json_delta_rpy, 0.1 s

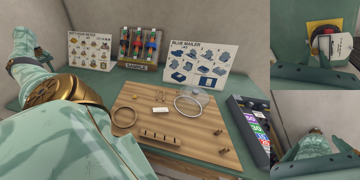R 167 -253 440, -1 0 -100, -63 -78 0, 110. L -68 816 1003, 0 0 -100, -91 -41 0, 30. Base. Head 58 44. Camera 112 70 1368, 38 61 -69, 85 -52 0

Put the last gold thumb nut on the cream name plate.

{"left": {"grip": 0.33}}
